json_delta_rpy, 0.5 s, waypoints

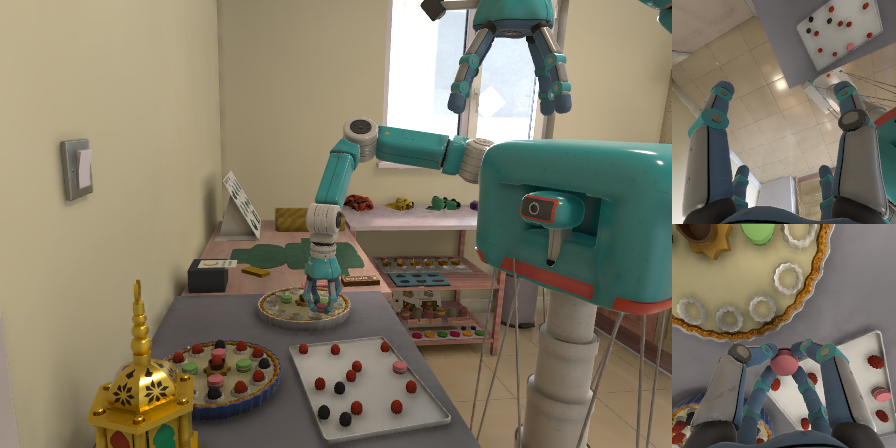R 466 -329 839, 0 0 -100, -8 100 0, 25, tips 0 -18 124, 19 0 123, 0 20 124, -20 0 124. L 523 220 1296, 0 0 -100, 0 -100 0, 126, tips 0 73 123, 73 0 123, 0 -73 123, -73 0 123. Base. Camera 952 605 1272, -47 -85 -21, -88 48 2

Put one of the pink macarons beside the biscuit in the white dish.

{"right": {"position": {"x": 8.8, "y": -95.1, "z": -3.4}, "rotation": {"roll": 0.2, "pitch": -0.4, "yaw": 4.2}, "grip": 0.08, "thumb": {"thumb_x": 0.0, "thumb_y": 4.4, "thumb_z": -2.4}, "index": {"index_x": -5.2, "index_y": 0.0, "index_z": -2.2}, "middle": {"middle_x": 0.0, "middle_y": -7.4, "middle_z": -3.2}, "ring": {"ring_x": 7.5, "ring_y": 0.0, "ring_z": -3.4}}, "left": {"position": {"x": -0.1, "y": 0.0, "z": 0.2}, "rotation": {"roll": 0.0, "pitch": 0.1, "yaw": 0.1}}, "base": {"forward": -0.7, "left": 0.0, "turn_left": 0.0}}
